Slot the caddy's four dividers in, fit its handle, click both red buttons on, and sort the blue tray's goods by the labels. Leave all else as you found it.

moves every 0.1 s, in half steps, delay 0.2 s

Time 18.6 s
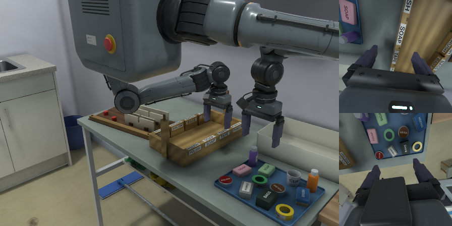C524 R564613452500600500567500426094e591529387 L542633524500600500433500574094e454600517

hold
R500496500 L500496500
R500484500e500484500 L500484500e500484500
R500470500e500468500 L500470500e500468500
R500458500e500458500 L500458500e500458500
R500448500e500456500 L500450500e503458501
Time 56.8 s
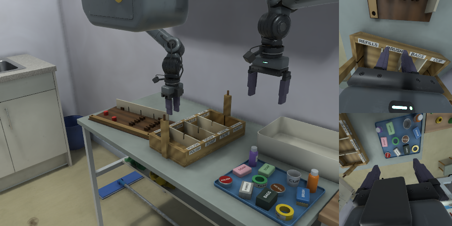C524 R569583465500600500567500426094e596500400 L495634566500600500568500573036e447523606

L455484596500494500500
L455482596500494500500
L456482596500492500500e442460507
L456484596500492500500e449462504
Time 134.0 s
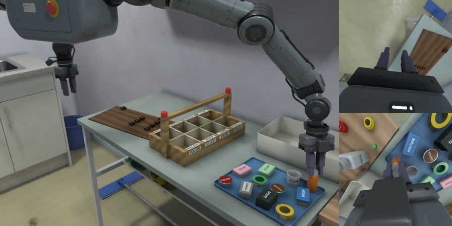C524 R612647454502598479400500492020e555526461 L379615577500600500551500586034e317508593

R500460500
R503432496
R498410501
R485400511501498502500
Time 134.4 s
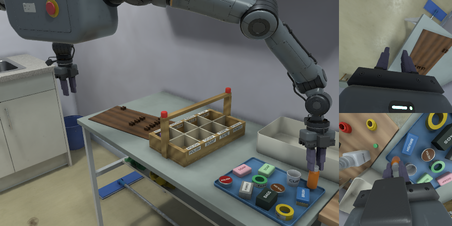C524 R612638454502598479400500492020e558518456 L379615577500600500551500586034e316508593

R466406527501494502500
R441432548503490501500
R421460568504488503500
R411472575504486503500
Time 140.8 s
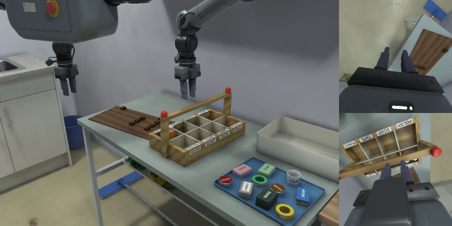C524 R519607530503600494416500446029e558500487 L379615577500600500551500586034e317508593

R596518431495522498500
R592522428495520498500e505512407
R592524428495520498500e500520410
R591522426495520498500e496510425
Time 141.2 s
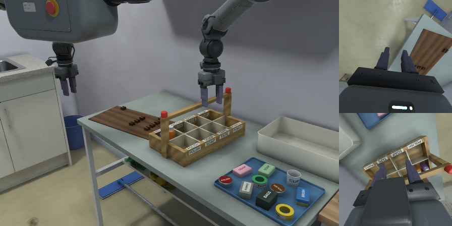C524 R541611516503600491408499460055e561501466 L379615577500600500551500586034e317508593

R592520428495518498500e494498441
R592522428495520498500e492502446
R590522429495520498500e490512451
R589522427495520498500
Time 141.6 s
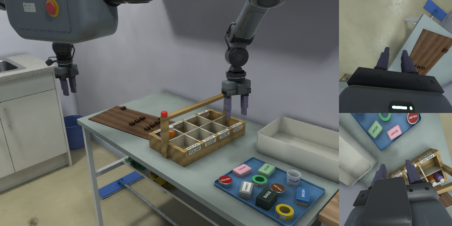C524 R561616500502599486403499475055e559502452 L379615577500600500551500586034e317508593

R590522429496520497500
R592522428496520497500
R592522428495520498500
R589522430495518498500
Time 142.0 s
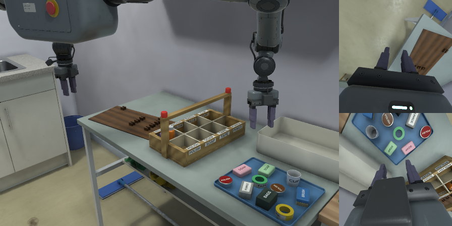C524 R581621484501599483400499490055e558504445 L379615577500600500551500586034e317508593

R581520438496516497500
R561514451497514499500
R539508471497510499500
R518504487
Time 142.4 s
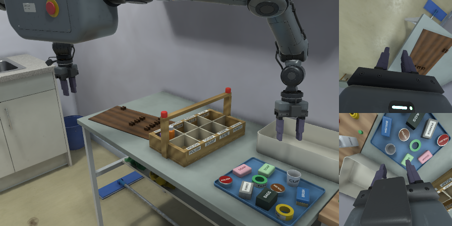C524 R598625470499598480400499503055e558507448 L379615577500600500551500586034e317508593

hold
hold
hold
hold
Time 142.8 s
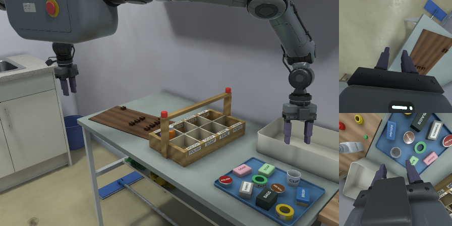C524 R601626469499598479400500505055e558508449 L379615577500600500551500586034e317508593

hold
hold
R500504500 L500504500
R500518500e502512504 L500518500e500518500
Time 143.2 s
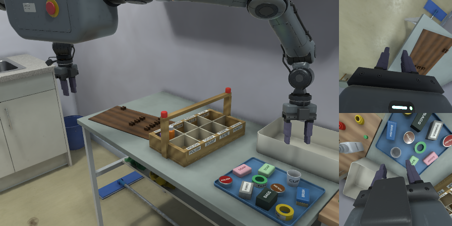C524 R601626469499598479400500505055e558508449 L379615577500600500551500586034e317508593

R500534500e501530502 L500534500e499536498
R500546500e501542502 L499544498e500544500
R499552498e500546504 L500550500e503546501
R501548502e501546502 L500550500e500546500
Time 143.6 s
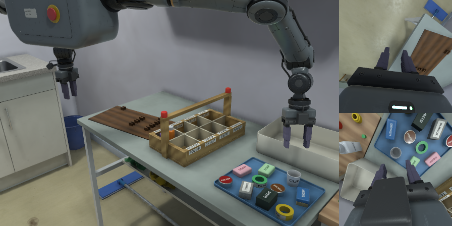C524 R601633468499598479400500505055e559513450 L379621577500600500551501586034e317514593

R500540500e499542498 L500542500e499542498
R500530500e500532496 L500530500e497534499
R500516500e499520494 L498514501e497520499
Le496508497
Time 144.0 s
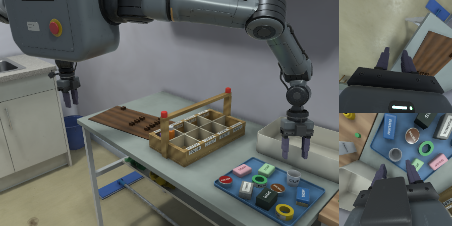C524 R601642468499598479400500505055e559523450 L379631577500600500551500586034e317523593

hold
hold
hold
hold
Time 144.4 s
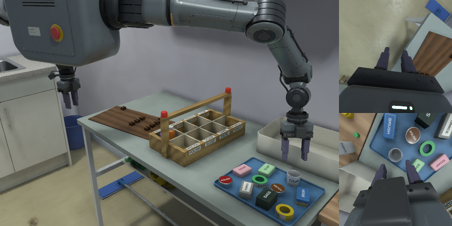C524 R601642469499598479400500505055e559523450 L379631577500600500551500586034e316524593

hold
hold
R498508492
R498520481
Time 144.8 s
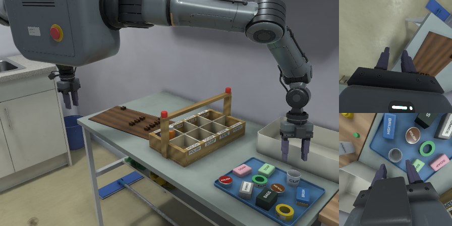C524 R601642469499598479400500505055e559523450 L379631577500600500551500586034e316524593

R496538473
R496550473
R499550483502498499500
R499542494
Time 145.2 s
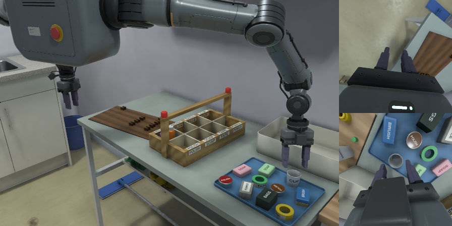C524 R600650464499598479400500505055e558527451 L379631577500600500551501586034e316524593

R500530500
R500516500e496516502
R500506500
hold
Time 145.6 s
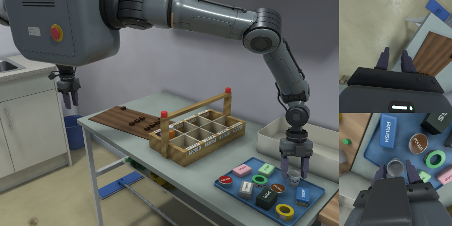C524 R600657463499598480400500504055e558531453 L379631577500600500551500586034e316524593

hold
R501500502500500500497
R500500500500500500496
hold
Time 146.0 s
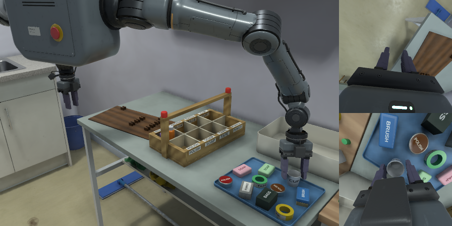C524 R600657463499598480400500504055e558532453 L379631577500600500551500586034e316524593

hold
hold
R500500500500500500497
hold
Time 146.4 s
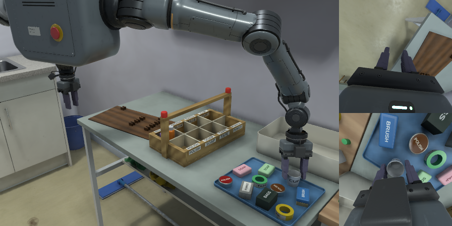C524 R600657463499598480400500504051e558532453 L379631577500600500551500586034e316524593

R500500500500500500497
hold
R500500500500500500497
hold
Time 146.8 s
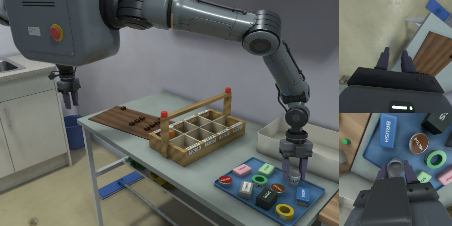C524 R600657463499598480400500504046e558532453 L379631577500600500551500586034e316524593

hold
R500500500500500500496
R500500500500500500509
hold
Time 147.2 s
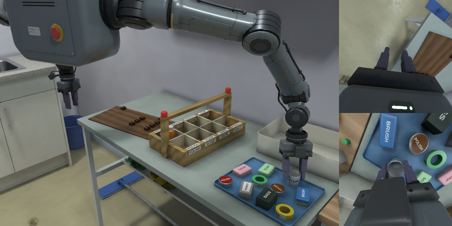C524 R600657463499598480400500504044e558532453 L379631577500600500551500586034e316524593

hold
hold
hold
hold
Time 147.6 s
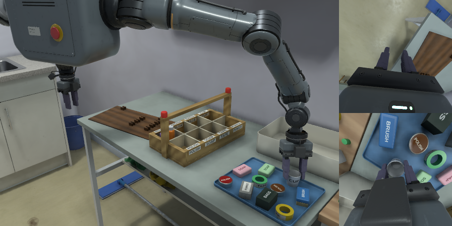C524 R600657463499598480400500504045e558532453 L379631577500600500551500586034e316524593

R500484500
R500462500
R502432499
R499410503
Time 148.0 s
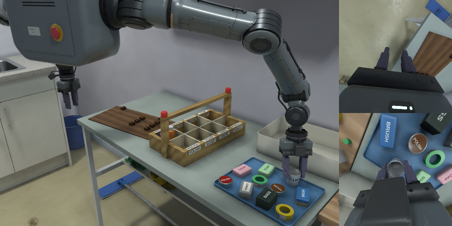C524 R600653463500598480400500504045e558529450 L379631577500600500551500586034e316524593

R492402515501498502500
R479404534501494502500
R464430565501488502500
R451456589503484501500
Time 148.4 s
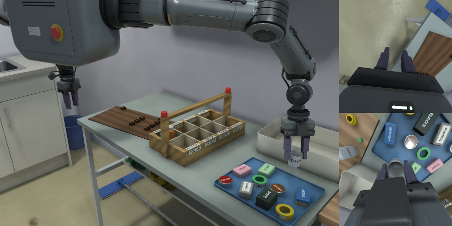C524 R598632467500598481400500502045e556520439 L379631577500600500551501586034e316524593

R444468601504480503500 L501500502
R443470600504480503500
R445472599504482503500
R444472601505482502500
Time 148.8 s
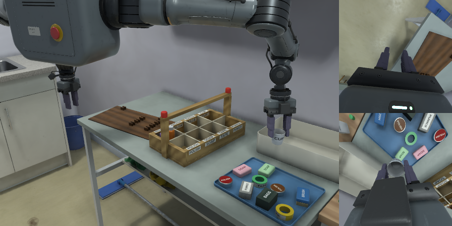C524 R586624487501599483401499488045e557518443 L379631577500600500551500586034e317524593

R443472600505482502500e513488551
R445472599504480500500e511488561
R447470598504480500500
R442472598504482503500
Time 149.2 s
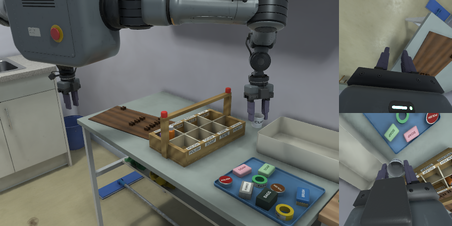C524 R574617509503599487403500474045e560517454 L379631577500600500551501586034e316525593

R443472600504482503500e503484578
R444472601505482502500e499472582
R444470601505480502500e494464587
R444472597505480502500e488462587
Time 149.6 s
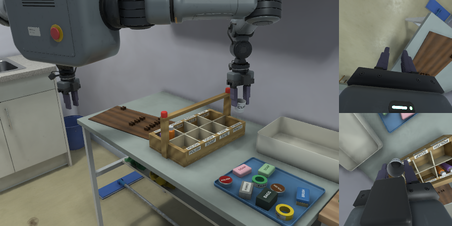C524 R561611531504599491408499460045e560513471 L379631577500600500551500586034e317524593

R448476602505482502500e480466593
R454480604503482501500e475480593
R458486608503480501500e469492594
R461496611504480503500e460498598
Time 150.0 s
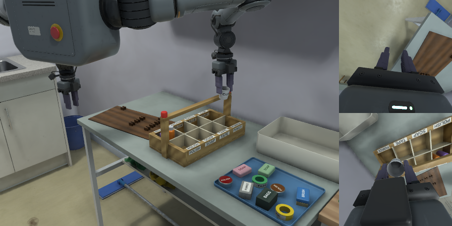C524 R550606553504600494415500447045e556507491 L379631577500600500551501586034e317525593

R468514606503482501500
R474534596499484498500
R486568564492490493500
R496598529488494488500
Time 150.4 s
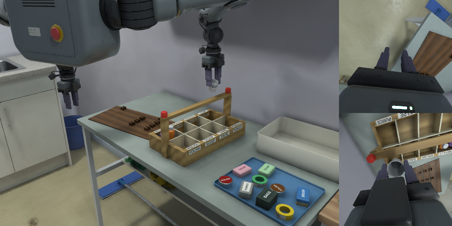C524 R543609576504600495423500436045e546509513 L379631577500600500551500586034e317525593

R500610504487498486500
R503602496490500487500
R505578496494500492500
R504550498 L500500500
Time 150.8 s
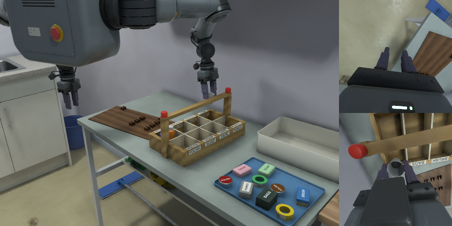C524 R542630579512598486425500434045e533523527 L379631577500600500551501586034e317525593

R502522499
R502506499500500500500
hold
hold
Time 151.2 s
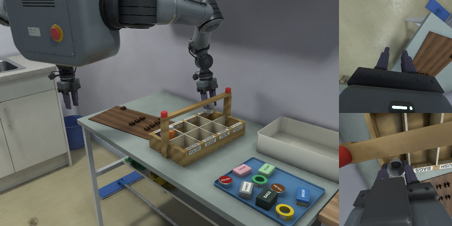C524 R542637579514598485425500434045e530528529 L379631577500600500551500586034e317525593

hold
hold
hold
R501512497
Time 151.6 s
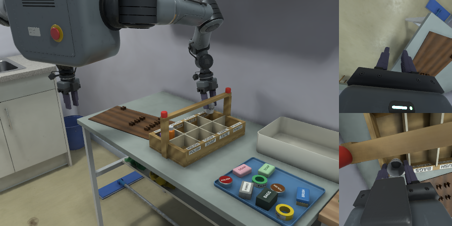C524 R542637579514598485425500434045e530528529 L379631577500600500551500586034e316525593

R504528494
R502544495
R501552497
R498556501
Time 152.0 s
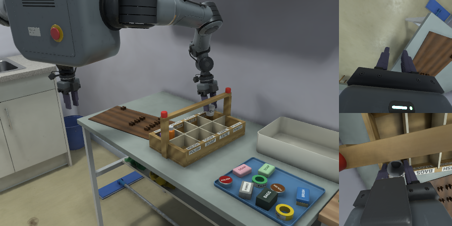C524 R543643578514598484425500434045e529532529 L379631577500600500551501586034e316525593

R500552500
R500536500
R500520500500500500510
R501508502500500500507
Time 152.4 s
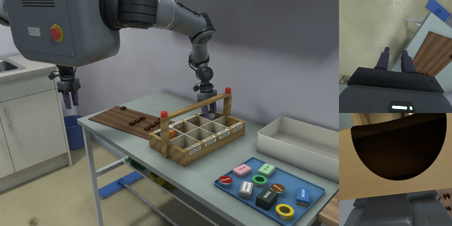C524 R543653578514598484425500434045e523540531 L379631577500600500551501586034e317525593

hold
hold
hold
hold
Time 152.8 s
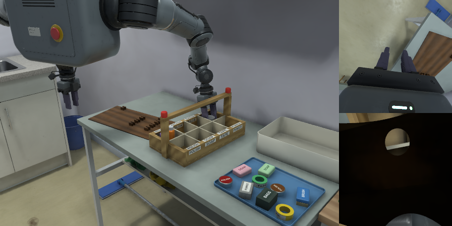C524 R543654578514598484425500434055e522541531 L379631577500600500551500586034e317525593

hold
hold
R500484500
R500464500
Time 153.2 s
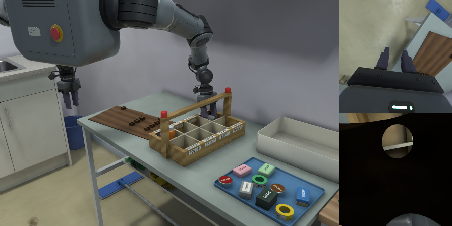C524 R543654578514598484425500434052e522541531 L379631577500600500551500586034e316525593

R502440504
R497422504
R494406507504500505500
R493396508509500509493
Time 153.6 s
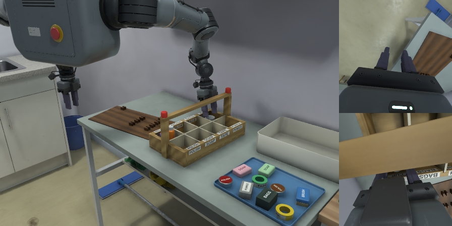C524 R542642579514598485425500434052e529531530 L379631577500600500551500586034e316525593

R497390499512502512500
R500396487515504513500
R509420454511510510500
R515448420505516506500
